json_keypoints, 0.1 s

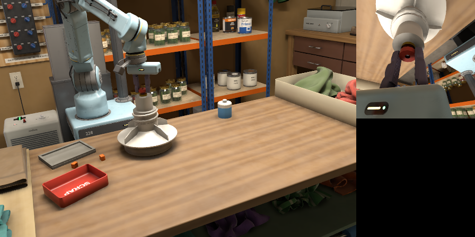R 542 92 212, 0 0 -100, -65 -76 0, 26. Base. Camera 1591 -224 521, -86 37 -37, 42 91 -6
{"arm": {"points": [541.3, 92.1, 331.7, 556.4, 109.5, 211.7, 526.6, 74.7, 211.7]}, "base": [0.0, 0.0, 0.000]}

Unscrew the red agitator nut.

{"arm": {"points": [540.8, 91.5, 331.7, 559.2, 112.7, 211.7, 522.7, 70.1, 211.7]}, "base": [0.0, 0.1, 0.000]}
